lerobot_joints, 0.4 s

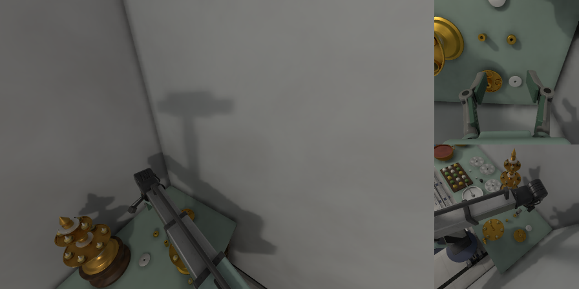R joints -75 93 144 144 3 -95 70, 232 719 206, -6 -1 -100, -9 100 -1, 64. Torso joints 699. Base. Camera 31 216 909, 71 43 -55, 52 -85 0
{"j1.pos": -74.8, "j2.pos": 93.4, "j3.pos": 144.4, "j4.pos": 144.5, "j5.pos": 3.4, "j6.pos": -95.0, "j7.pos": 69.8, "grip.pos": 66, "t1.pos": 699.4, "forward.pos": 0.0, "left.pos": 0.0, "turn_left.pos": 0.0}

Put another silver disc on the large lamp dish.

{"j1.pos": -70.8, "j2.pos": 91.5, "j3.pos": 154.2, "j4.pos": 154.2, "j5.pos": 10.8, "j6.pos": -92.9, "j7.pos": 84.5, "grip.pos": 66, "t1.pos": 699.4, "forward.pos": -0.2, "left.pos": 0.0, "turn_left.pos": 0.0}
